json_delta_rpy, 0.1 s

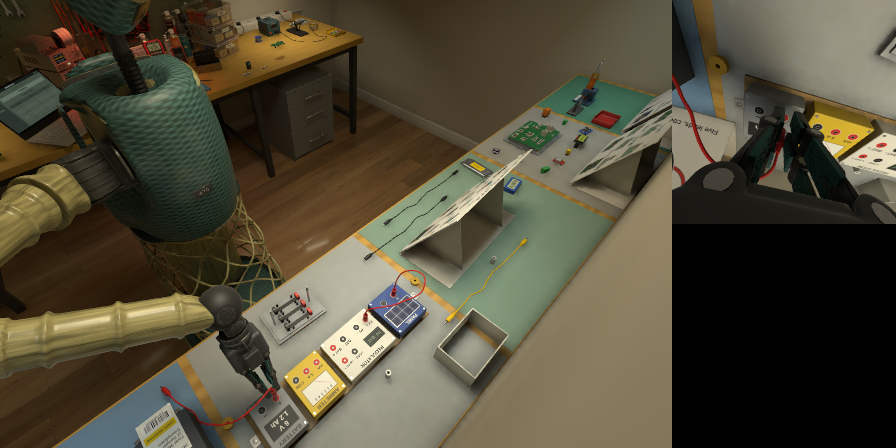R 692 -199 87, 42 -4 -91, 9 100 0, 11. Base. Camera 1012 -269 893, -49 48 -73, 73 68 -3

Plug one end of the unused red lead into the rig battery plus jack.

{"arm": {"position": {"x": 0.0, "y": -0.2, "z": -3.7}, "grip": 0.00}}
